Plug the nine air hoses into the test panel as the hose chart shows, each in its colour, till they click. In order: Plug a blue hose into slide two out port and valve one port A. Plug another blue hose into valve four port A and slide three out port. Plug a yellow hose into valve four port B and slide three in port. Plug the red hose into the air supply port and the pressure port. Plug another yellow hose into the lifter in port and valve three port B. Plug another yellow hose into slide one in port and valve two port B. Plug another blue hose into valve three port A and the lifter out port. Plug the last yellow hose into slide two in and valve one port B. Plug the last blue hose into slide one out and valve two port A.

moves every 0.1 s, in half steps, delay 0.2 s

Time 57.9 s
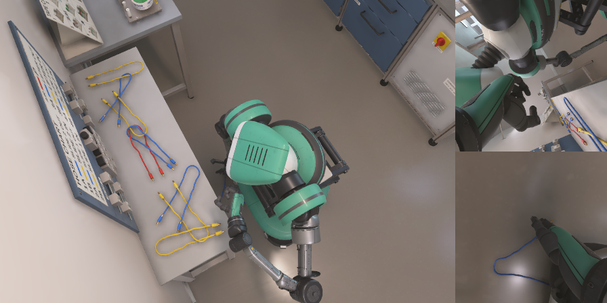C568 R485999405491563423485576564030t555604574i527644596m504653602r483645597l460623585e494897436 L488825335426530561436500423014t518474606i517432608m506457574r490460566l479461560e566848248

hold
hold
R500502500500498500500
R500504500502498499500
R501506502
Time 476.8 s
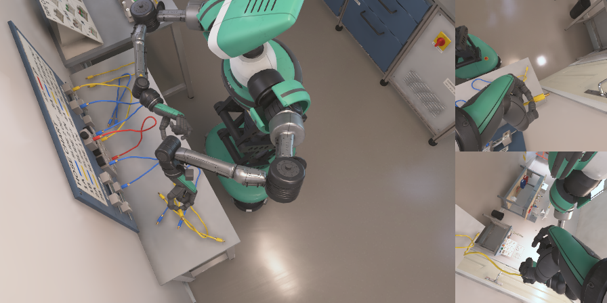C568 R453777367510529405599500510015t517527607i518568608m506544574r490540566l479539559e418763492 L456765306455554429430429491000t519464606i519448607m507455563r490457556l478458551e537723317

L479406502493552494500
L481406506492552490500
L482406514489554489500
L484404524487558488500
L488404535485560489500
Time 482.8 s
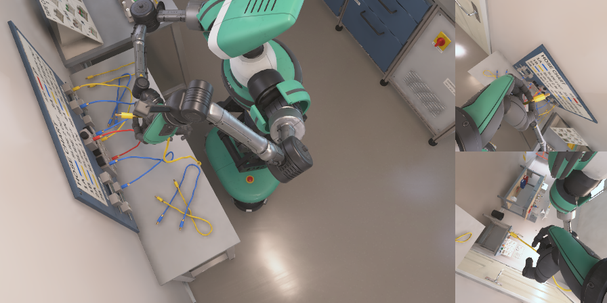C568 R453777367510529405599500510015t517527607i518568608m506544574r490540566l479539559e418763492 L444681343433540563521430568000t519464606i519448607m507455563r490457556l478458551e536709326

hold
hold
hold
hold
hold
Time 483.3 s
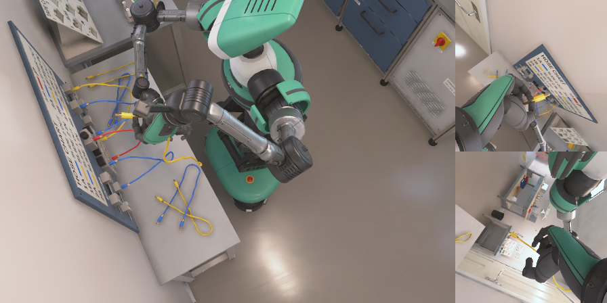C568 R453777367510529405599500510015t517527607i518568608m506544574r490540566l479539559e418763492 L444681343433540563521430568000t519464606i519448607m507455563r490457556l478458551e536709326

hold
hold
hold
hold
hold
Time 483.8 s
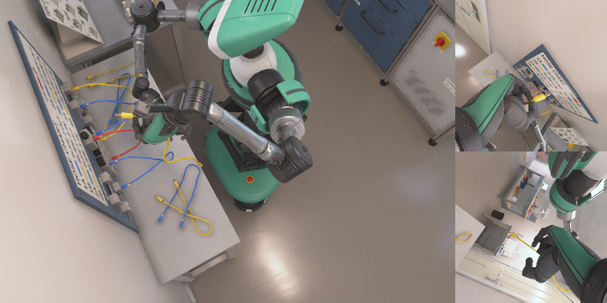C568 R453777367510529405599500510015t517527607i518568608m506544574r490540566l479539559e418763492 L444681343433540563521430568000t519464606i519448607m507455563r490457556l478458551e536709326

hold
hold
hold
R524514484507490497500
R548528465517478495500
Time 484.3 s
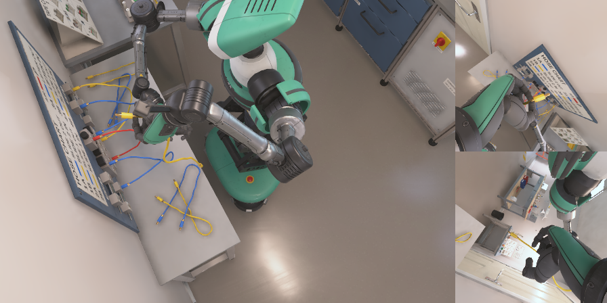C568 R453777367510529405599500510015t517527607i518568608m506544574r490540566l479539559e418763492 L444681343433540563521430568000t519464606i519448607m507455563r490457556l478458551e536709326

R567540448523468493500
R570542443525466492500
R562538446521474493500
R547526450514482497500
R532516457
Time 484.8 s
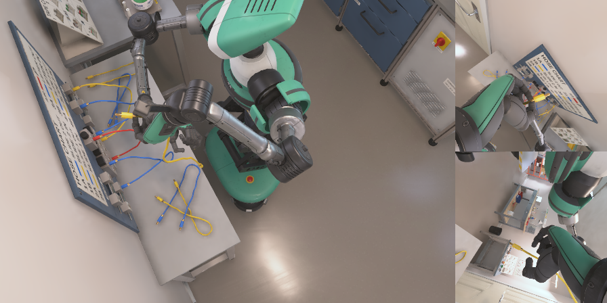C568 R466786357532542415595491531015t517527607i518568608m506544574r490540566l479539559e418764469 L444682343433540563521430568000t519464606i519448607m507455563r490457556l478458551e536709326

R523510460
R513504473
hold
hold
hold
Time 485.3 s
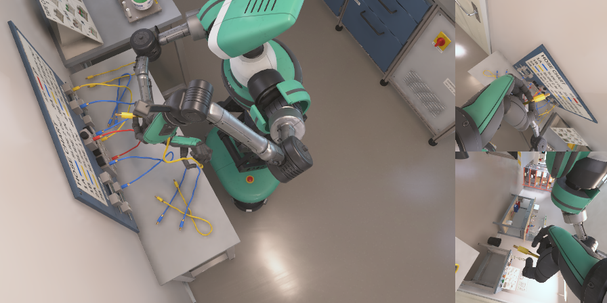C568 R473789348537545419593489536015t517527607i518568608m506544574r490540566l479539559e421765458 L444681343433540563521430568000t519464606i519448607m507455563r490457556l478458551e536709326

hold
hold
R503500497494500496500t501503500i500498500
R504502494486500493500t500505498i500495498m500500499r500500499
R504502494484502493500t500501500i500498500m500499500r500501500
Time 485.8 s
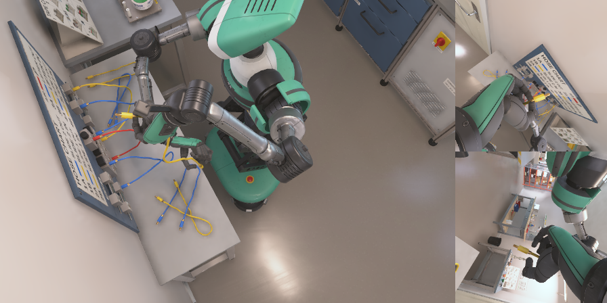C568 R473789348537544418593489536014t517527607i518567607m506544574r490540566l479539559e421766458 L444681343433540563521430568000t519464606i519448607m507455563r490457556l478458551e536709326

R503500497487502495500t500502499i500497499
Rt501509497i502491497m500500498r500501498l500500498
Rt500501500i500500501m500501500r500499500l500500501
R500500500t501504499i501495499m500500499r500500499l500500499
Rt500497502i499501502m500500502r500500501l501500501
